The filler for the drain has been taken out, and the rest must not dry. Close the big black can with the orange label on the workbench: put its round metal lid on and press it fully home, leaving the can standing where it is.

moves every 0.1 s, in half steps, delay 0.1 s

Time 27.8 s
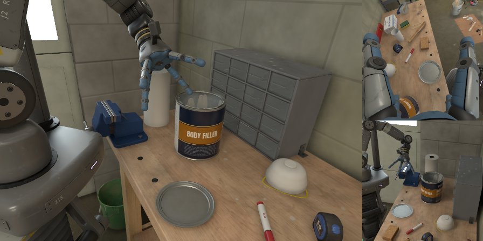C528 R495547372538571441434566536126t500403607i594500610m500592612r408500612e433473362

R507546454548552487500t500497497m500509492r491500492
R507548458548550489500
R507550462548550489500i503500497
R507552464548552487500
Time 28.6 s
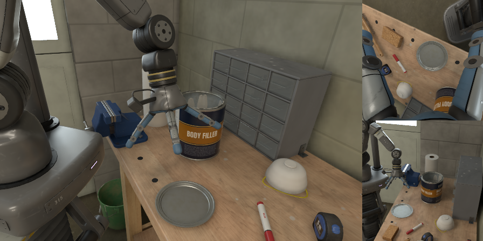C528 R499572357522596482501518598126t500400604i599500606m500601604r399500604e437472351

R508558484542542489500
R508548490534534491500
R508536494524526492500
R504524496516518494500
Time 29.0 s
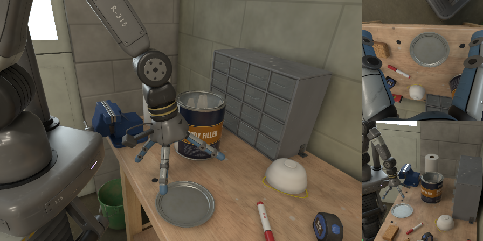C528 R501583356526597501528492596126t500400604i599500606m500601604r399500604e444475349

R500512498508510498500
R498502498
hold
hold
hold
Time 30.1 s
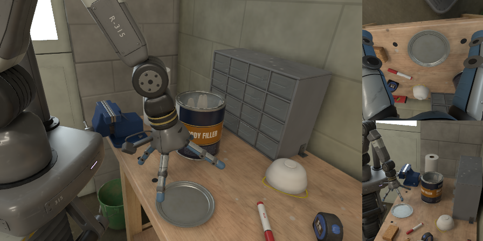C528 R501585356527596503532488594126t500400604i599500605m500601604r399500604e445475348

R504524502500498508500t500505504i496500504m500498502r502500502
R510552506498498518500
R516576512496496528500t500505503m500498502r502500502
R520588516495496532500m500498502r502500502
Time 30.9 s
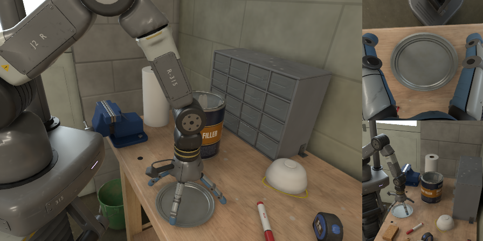C528 R506612360500600500530500596126t500406608i595500609m500596608r404500608e471496353

R498532500500500500500t500508506i490500507m500491507r509500507
R500524498t500502502i497500503m500496503r504500503
R498518498t500498499i501500499m500500499r500500499
R498512498m500504497r496500497
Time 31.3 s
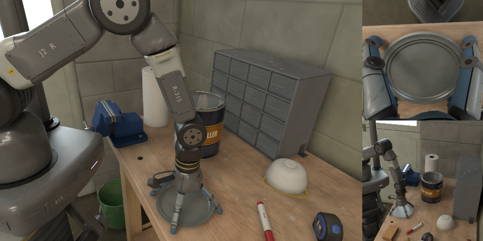C528 R506619360500600500529500596126t500408610i593500611m500592611r408500611e475501354

Rm500504497
Ri501500498r498500498
Rt500501500i496500503m500493505r507500505
Rt500509506i484500511m500481512r519500512
Rt500516509i473500515m500469515r531500515
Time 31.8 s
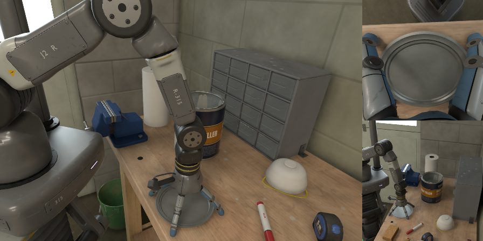C528 R506619360500600500530500596126t500406609i594500609m500594609r406500609e475501354

R496496500i476500513m500472513r528500513
R496494500t500511506m500477510r523500510
Rt500508505r517500507
Rt500505504i489500505m500489506r511500506
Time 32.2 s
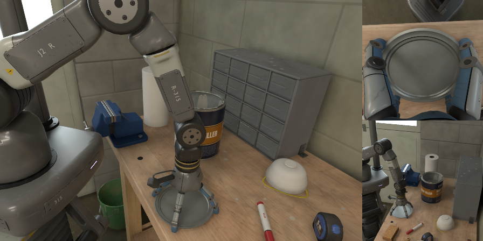C528 R506617360500600501530499595126t500416614i585500616m500582617r418500617e474500354

hold
hold
hold
hold
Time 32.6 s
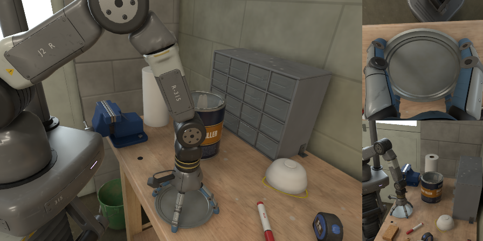C528 R506617360501600500530500596126t500415615i585500616m500582617r418500617e474500354

R496490498
R496474500
R498456500500500498500
R498438502500498496500
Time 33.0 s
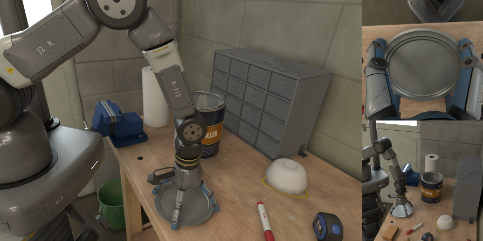C528 R506613360501600500530500596126t500415615i585500616m500582618r418500618e471496354

R498422512502498488500
R500414524504496480500i489499505m500490504r511499505
R501408532506496474500
R503404538509496470500
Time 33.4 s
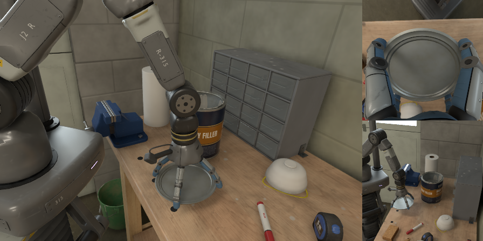C528 R507595365514599503527493596126t500415615i584500616m500582618r418500618e459484354

R505404542508498474500
R505406544508498482500
R507408546506498492500i489499505r511499504
R511412552506498498500i489499505r511499504
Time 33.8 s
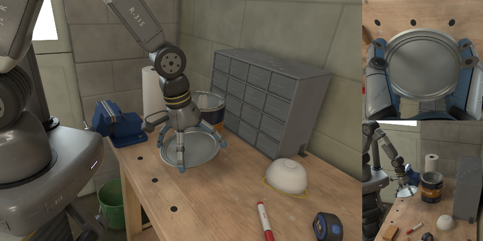C528 R509575375528596509524484596126t500415615i584500615m500582617r418500618e444475353

R513422564504496502500i489499505r511499504
R513432574504494502500i488498506r511498505
R515448584504492502500i488498506r511498505
R516462592504492502500i488498506r511498505
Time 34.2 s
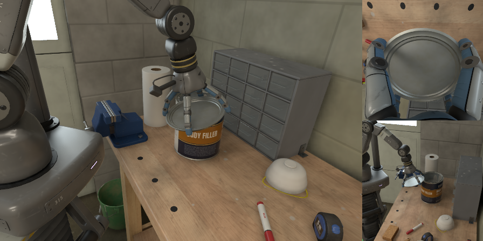C528 R512561391526596512520482596126t500415615i584500616m500582617r418500617e442475357

R518478596502492506500i488498505r511498505
R518492598498490512500i488498505r511498505
R520504596494490516500i488498505r511498505
R518510590490490520500i489498505r511498505
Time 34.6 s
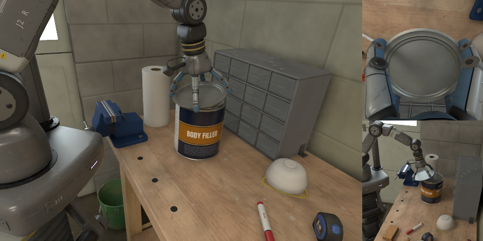C528 R516559412517598511515486598126t500415615i584500615m500582617r418500617e452483368

R515508578490490516500i489498506r511498505
R513506564494492510500i488498506r511498505
R507502546498494506500i488498506m499491504r511498505
R503500532500496502500i488498506m499491504r511498505
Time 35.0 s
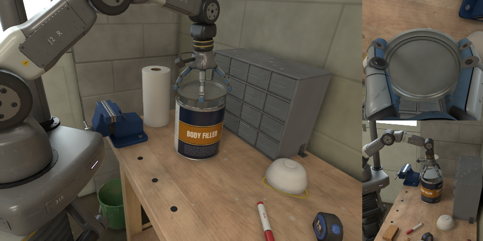C528 R518561426507600505510494599126t500415615i584500616m500582617r418500617e461498380

R502498516500498500500i488498506m499491504r511498505
Ri488498506m499491504r511498505
Ri488498506m499491504r511498505
Ri488498505m499491504r512498505
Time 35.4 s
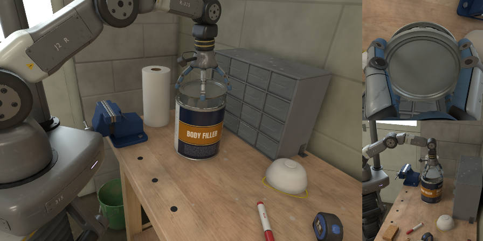C528 R519561429506600505509494599126t500415615i584500616m500582617r418500617e462501382

Ri488498505m499491504r512497505
Ri488497505m499491504r512497505
R496502498500500502500i488497506m499491504r512497505
R494510496496500504500i488497506m499491504r512497505
R494516494494500508500i487497506m499491504r512497505
R494522494494500508500i487497506m499491504r511497505
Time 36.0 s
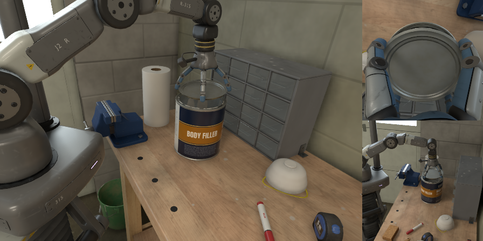C528 R518563428504600503510496599126t500415615i584500615m500582617r418500617e464504382

R496522494494500506500i487497506m499491504r511497505
R496516496496500504500i487497506m499491504r512497505
R496512498i487497506m499491504r512497505
R496510498i487497506m499491504r512497505
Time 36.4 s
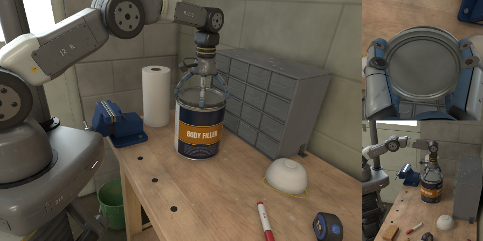C528 R518568428500600500510500600126t500415615i584500615m500582617r418500617e465507384

R496510498i487497506m499492504r512497505
R496508498i487497506m499492504r512497505
R496506498i487497506m499492504r512497505
Ri486497506m499491504r512497505
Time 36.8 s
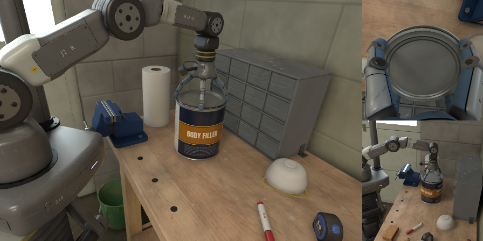C528 R518570428500600500510500600126t500416616i584500615m500583617r418500617e465507384

Ri486497506m499490504r512497505
Ri486497506m499490504r512497505
Ri486497506m499490504r512497505
R498498498500500500500i486497507m499491505r512497506
Ri486497507m499490505r512497506
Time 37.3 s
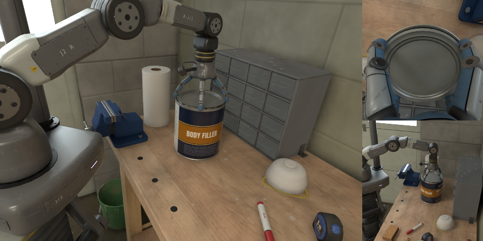C528 R518570428500600500510500600126t500416616i584500615m500582616r418500617e465507384

R500498496t499505502i486497507m499491505r512497506
Ri486497507m499491505r512497505
Rt500503501i491498504m499494503r507498503
Rt500500501i498500501m500499501r501500501
Rt500498499i502500499m500502499r498500499
Rt500496497i503500497m500504497r496500497
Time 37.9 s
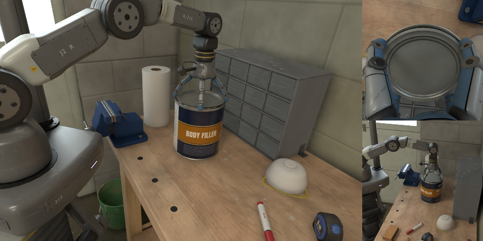C528 R517570428501600500510500600126t500414615i587500614m500584616r417500617e465507384

Rt500494495i505500496m500506495r492500494
Rt500495496i505500496m500506495
Ri505500497r494500496
Ri505500496
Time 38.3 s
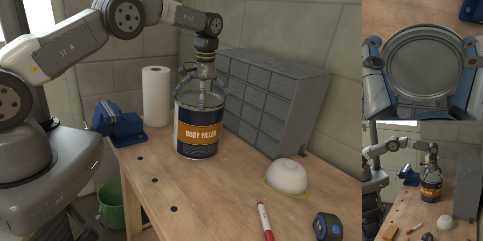C528 R518570428500600500510500600126t500409611i591500611m500589612r410500612e465507384

R496496498i502500499m500502499
R496490498i499500500
R496482496
R498470496504500494500
